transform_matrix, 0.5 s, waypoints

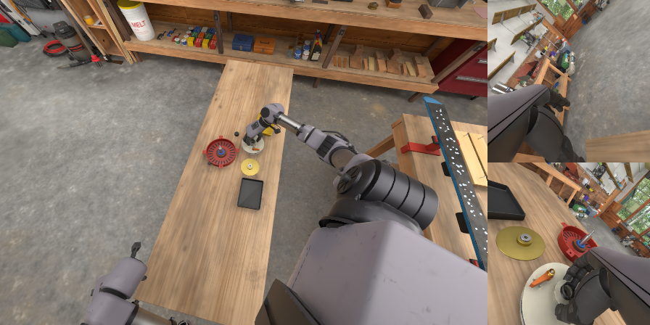R 422 -488 35, 0 0 -100, 62 78 0, 35, tips 15 21 124, 23 73 125, 5 71 125, -12 42 56, -28 40 52. L 451 296 159, -10 21 -97, -69 -72 -9, 96, tips 15 12 123, 26 -105 124, 5 -106 125, -16 -106 122, -40 -102 103. Base. Camera 193 -50 831, 23 -34 -91, -83 -55 0
right matrix: -0.782 0.623 -0.001 0.422 0.623 0.782 0.003 -0.488 0.003 0.002 -1.000 0.035; gripper: 0.035; thumb: 0.015 0.021 0.124; index: 0.023 0.073 0.125; middle: 0.005 0.071 0.125; ring: -0.012 0.042 0.056; little: -0.028 0.040 0.052
left matrix: 0.716 -0.691 -0.096 0.451 -0.664 -0.717 0.211 0.296 -0.215 -0.088 -0.973 0.159; gripper: 0.096; thumb: 0.015 0.012 0.123; index: 0.026 -0.105 0.124; middle: 0.005 -0.106 0.125; ring: -0.016 -0.106 0.122; little: -0.040 -0.102 0.103
base: 0.000 0.000 0.000

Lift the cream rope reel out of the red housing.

right matrix: -0.782 0.623 -0.002 0.422 0.623 0.782 -0.001 -0.488 0.000 -0.002 -1.000 0.033; gripper: 0.038; thumb: 0.015 0.020 0.124; index: 0.023 0.074 0.126; middle: 0.005 0.072 0.125; little: -0.027 0.040 0.051
left matrix: 0.716 -0.691 -0.097 0.451 -0.664 -0.717 0.210 0.295 -0.215 -0.086 -0.973 0.159
